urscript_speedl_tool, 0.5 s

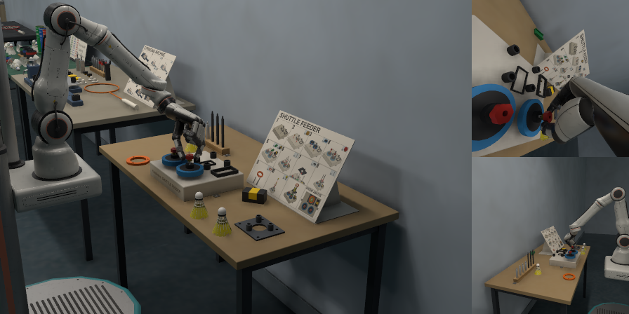R -168 738 2025, 1 83 -56, 100 -1 1, 12, tips 22 43 177, 22 89 178, 9 64 89, -14 61 79, -31 60 72. Base. Camera 875, 0 35 94, 100 0 0

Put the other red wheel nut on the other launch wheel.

speedl(in_tool([0.003, 0.001, 0.006, 0.00, 0.00, 0.00]), a=5)
rq_move(255)
set_thumb([0.000, 0.000, 0.000])
set_index([0.000, 0.000, 0.000])
set_middle([0.000, 0.000, 0.000])
set_ring([0.000, 0.000, 0.000])
set_little([0.000, 0.000, 0.000])
set_base([0.000, 0.000, 0.000])
